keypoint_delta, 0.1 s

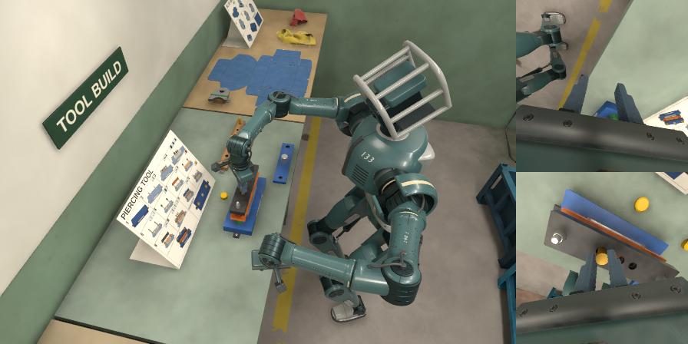R -74 973 813, 1 100 0, -45 0 89, 18. L 22 979 500, -1 97 26, -100 0 -4, 42. Base. Camera 1122, -1 74 67, 100 2 0

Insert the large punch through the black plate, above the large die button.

R500511500492500516508500483 L500500500 B500500500
